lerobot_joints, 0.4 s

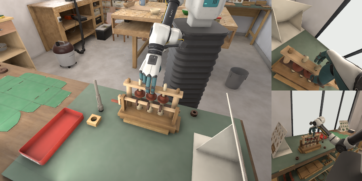R joints 24 17 97 5 -85 18, 544 -360 213, 1 -1 -100, 95 -32 1, 44, tips 15 17 124, 24 76 125, 6 76 125, -10 41 64, -22 40 58. Torso joints 447. Base. Camera 1037 -431 607, -76 0 -65, -1 100 1
{"j1.pos": 24.4, "j2.pos": 17.1, "j3.pos": 97.4, "j4.pos": 5.3, "j5.pos": -85.5, "j6.pos": 17.7, "grip.pos": 46, "thumb_x.pos": 15.0, "thumb_y.pos": 17.0, "thumb_z.pos": 124.4, "index_x.pos": 24.0, "index_y.pos": 76.2, "index_z.pos": 125.5, "middle_x.pos": 5.9, "middle_y.pos": 76.2, "middle_z.pos": 125.2, "ring_x.pos": -10.1, "ring_y.pos": 41.1, "ring_z.pos": 64.0, "little_x.pos": -21.8, "little_y.pos": 39.5, "little_z.pos": 57.8, "t1.pos": 446.8, "forward.pos": 0.0, "left.pos": 0.0, "turn_left.pos": 0.0}

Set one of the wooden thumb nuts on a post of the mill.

{"j1.pos": 25.4, "j2.pos": 17.4, "j3.pos": 98.7, "j4.pos": 5.7, "j5.pos": -87.8, "j6.pos": 17.6, "grip.pos": 46, "thumb_x.pos": 15.0, "thumb_y.pos": 16.7, "thumb_z.pos": 124.4, "index_x.pos": 24.0, "index_y.pos": 76.0, "index_z.pos": 125.4, "middle_x.pos": 5.9, "middle_y.pos": 76.7, "middle_z.pos": 125.2, "ring_x.pos": -10.1, "ring_y.pos": 39.9, "ring_z.pos": 65.8, "little_x.pos": -20.9, "little_y.pos": 39.5, "little_z.pos": 59.6, "t1.pos": 446.9, "forward.pos": 0.0, "left.pos": 0.0, "turn_left.pos": 0.0}
